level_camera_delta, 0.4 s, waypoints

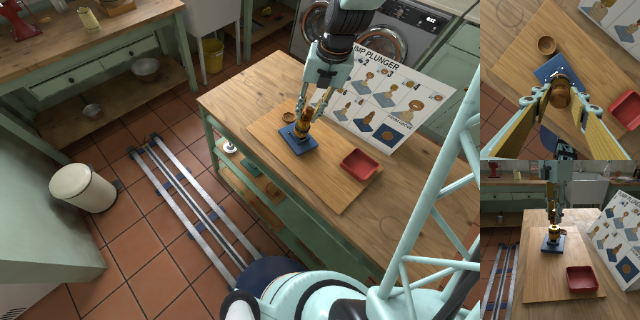R 251 585 532, 0 100 0, 96 0 -27, 40. Camera 1578, 0 87 50, 100 0 0

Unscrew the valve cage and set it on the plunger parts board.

R547499525500514500488
